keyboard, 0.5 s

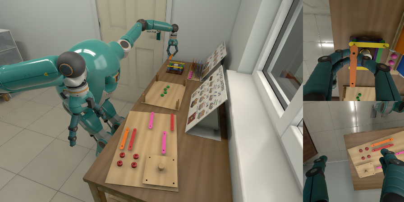R -215 415 426, 0 100 0, 38 0 93, 126, tips 0 -75 146, 12 74 147, -12 74 147. L 210 525 1546, 0 100 -1, 95 -1 -31, 13, tips 0 16 145, 12 -14 146, -12 -14 146. Base. Camera 666, 2 57 82, 100 -3 0

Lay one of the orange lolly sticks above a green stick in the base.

L> d1 f11 x13
